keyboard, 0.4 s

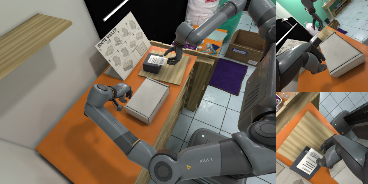R 99 645 709, -72 62 32, 57 78 -24, 28, tips 17 25 124, 26 69 125, 6 69 125, -15 69 121. L -150 624 404, -2 100 8, -54 6 -84, 12, tips 17 -33 124, 25 -61 125, 6 -61 125, -14 -62 121. Camera 1641, -12 81 57, 99 14 0

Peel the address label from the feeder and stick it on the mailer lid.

R> a9 f38 w1 x1
